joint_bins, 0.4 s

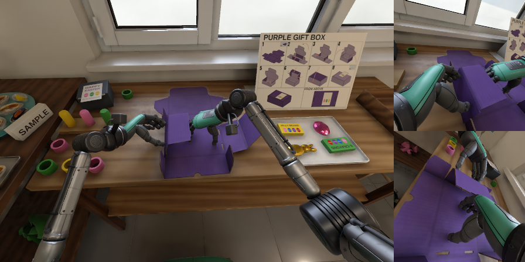R joints 40 15 -27 86 55 -81 -46, 530 -51 17, -1 1 -100, 27 96 1, 75, tips 16 2 125, 21 91 125, 4 93 125, -13 92 122, -28 93 108. L joints 12 13 -6 109 45 -57 25, 532 87 62, 8 -74 -67, -100 -5 -7, 70, tips 15 -3 124, 20 -87 125, 4 -90 126, -13 -89 122, -27 -90 109. Torso joints 216. Base. Head -3 40. Camera 149 -5 502, 66 -5 -75, -6 -100 1

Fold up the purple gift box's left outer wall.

131 130 130 139 130 118 136 190 128 131 128 128 125 128 130 121 128 128 126 128 128 126 128 119 143 139 139 135 129 117 187 127 128 129 129 126 129 128 128 128 128 128 128 128 128 128 128 128 128 128 128 128
